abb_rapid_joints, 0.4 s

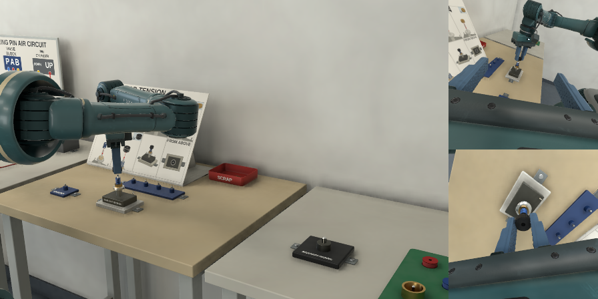R joints 81 42 -83 107 -96 94 -60, 435 -164 112, -1 -1 -100, 83 56 -2, 23. L joints 29 36 -8 94 -57 84 -59, 456 165 242, -3 -100 -7, -100 2 6, 110. Torso joints 417. Base. Camera -757 -913 574, 90 33 -29, 34 -94 -1
T_ROB_R: MoveAbsJ [80.8,42.2,-82.6,107.1,-95.8,94.2,-59.6], vmax, fine, tool0;
T_ROB_R: g_MoveTo 23.4;
T_ROB_L: MoveAbsJ [29.3,36.1,-8.4,94.2,-56.9,84.1,-58.5], vmax, fine, tool0;
T_ROB_L: g_MoveTo 110.0;
Set_torso [417.4];
Set_base [0.0,0.0,0.0];

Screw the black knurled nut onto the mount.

T_ROB_R: MoveAbsJ [79.7,42.2,-83.2,106.9,-97.0,93.0,-59.7], vmax, fine, tool0;
T_ROB_R: g_MoveTo 0.5;
T_ROB_L: MoveAbsJ [29.3,36.1,-8.3,94.1,-56.9,84.1,-58.6], vmax, fine, tool0;
Set_base [-0.2,0.1,0.0];
